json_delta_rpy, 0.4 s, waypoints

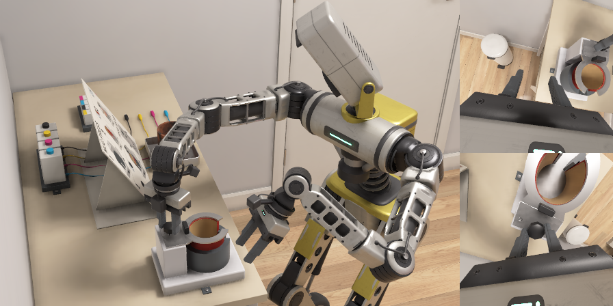R 583 -155 165, 0 0 -100, -22 98 0, 32. L 532 71 206, 52 -25 -82, -44 -90 0, 52. Base. Camera 1419 961 1355, -56 -60 -57, -73 68 1

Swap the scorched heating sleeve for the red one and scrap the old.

{"right": {"position": {"x": 0.0, "y": 0.3, "z": -5.5}, "rotation": {"roll": 0.1, "pitch": 0.0, "yaw": -8.5}, "grip": 0.00}, "left": {"position": {"x": 0.0, "y": 0.1, "z": 0.0}}, "base": {"forward": 0.0, "left": 0.1, "turn_left": 0.0}}
